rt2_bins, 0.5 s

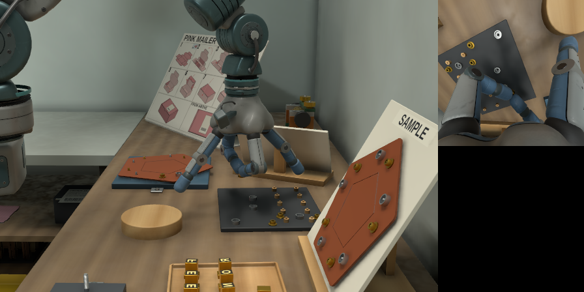R 524 -159 46, 1 -1 -100, 5 100 -1, 1, tips 0 -10 127, 117 0 145, 0 10 127, -117 0 144. Base. Camera 81 -976 358, 42 87 -26, 90 -44 0

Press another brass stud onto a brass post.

0 74 197 131 128 128 187 255 128 128 128 128 128 128 128 128 128 129 128 129 128 128 128
